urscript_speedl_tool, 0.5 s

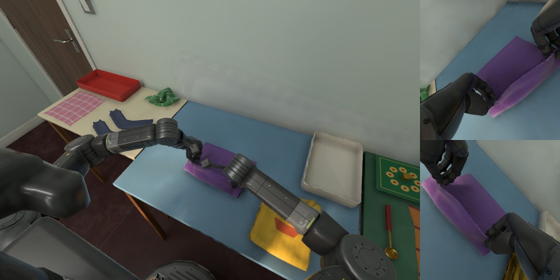R 56 671 377, -7 99 -14, 27 16 95, 0, tips 16 38 126, 22 53 126, 4 53 126, -13 47 122, -27 49 109. L -101 659 480, -9 98 -17, -61 -19 -77, 0, tips 16 -46 122, 21 -54 125, 4 -57 125, -13 -52 122, -27 -53 110. Base. Camera 725, -4 74 67, 100 5 0

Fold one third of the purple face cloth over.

speedl(in_tool([-0.015, 0.059, 0.013, 0.18, 0.04, -0.07]), a=5) # right
rq_move(255) # right
set_thumb([0.000, 0.000, 0.000]) # right
set_index([0.000, 0.000, 0.000]) # right
set_middle([0.000, 0.000, 0.000]) # right
set_ring([0.000, 0.000, 0.000]) # right
set_little([0.000, 0.000, 0.000]) # right
speedl(in_tool([-0.011, -0.051, 0.020, -0.13, 0.02, 0.01]), a=5) # left
rq_move(255) # left
set_thumb([0.000, 0.000, 0.000]) # left
set_index([0.000, 0.000, 0.000]) # left
set_middle([0.000, 0.000, 0.000]) # left
set_ring([0.000, 0.000, 0.000]) # left
set_little([0.000, 0.000, 0.000]) # left
set_base([0.000, 0.000, 0.000])
